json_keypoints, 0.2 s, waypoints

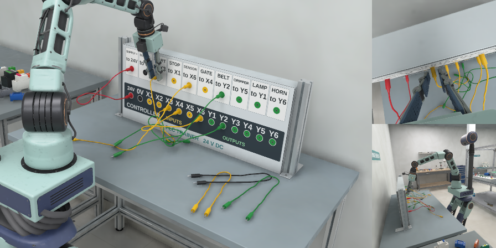R 666 93 252, 33 -2 -95, -7 -100 0, 27. Base. Camera -715 -863 796, 79 46 -41, 52 -85 6
{"arm": {"points": [626.6, 94.8, 365.6, 667.3, 116.3, 252.3, 664.2, 69.0, 252.1]}, "base": [0.0, 0.0, 0.000]}

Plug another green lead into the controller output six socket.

{"arm": {"points": [625.2, 94.3, 373.0, 666.3, 116.2, 259.9, 663.2, 68.8, 259.6]}, "base": [0.1, 0.0, 0.000]}
